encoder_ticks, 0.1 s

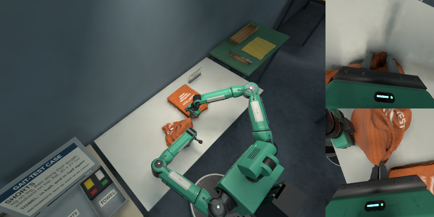R joints 117 36 -127 95 -57 59 -47, 625 -173 957, -1 26 -97, 100 -1 -1, 4. L joints 84 13 -99 98 -99 80 -86, 511 -41 815, 1 0 -100, -12 99 0, 42. Torso joints 578. Base. Camera 182 487 2240, 44 -36 -82, -68 -73 -4
3383,2458,607,3123,1404,2725,1511,4,2998,2196,918,3166,922,2963,1067,42,578,0,0,2048

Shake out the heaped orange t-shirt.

3383,2458,608,3123,1404,2725,1511,0,2996,2196,917,3165,920,2962,1071,39,578,0,0,2048
